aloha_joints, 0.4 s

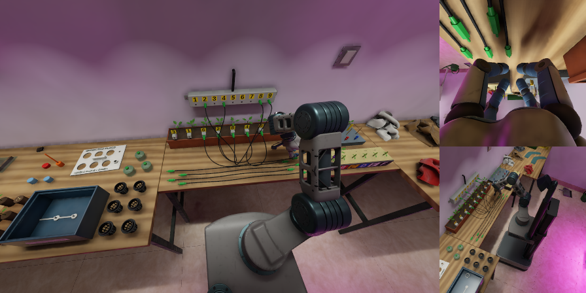R joints 73 -74 33 110 45 29 24, 469 -365 73, 0 -62 -78, 67 -58 46, 29, tips 0 -24 158, 24 0 157, 0 24 157, -23 0 158. Torso joints 539. Base. Head -8 50. Camera 16 152 726, 64 -9 -77, -14 -99 0
[1.266, -1.287, 0.581, 1.927, 0.784, 0.499, 0.423, 0.18, 0.000, -0.024, 0.158, 0.024, 0.000, 0.157, 0.000, 0.024, 0.157, -0.023, 0.000, 0.158, 0.539, 0.000, 0.000, 0.000, -0.141, 0.872]

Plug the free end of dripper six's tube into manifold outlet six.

[1.271, -1.304, 0.631, 1.964, 0.764, 0.439, 0.457, 0.18, 0.000, -0.025, 0.158, 0.025, 0.000, 0.157, 0.000, 0.023, 0.158, -0.023, 0.000, 0.157, 0.539, 0.000, 0.000, 0.000, -0.141, 0.871]
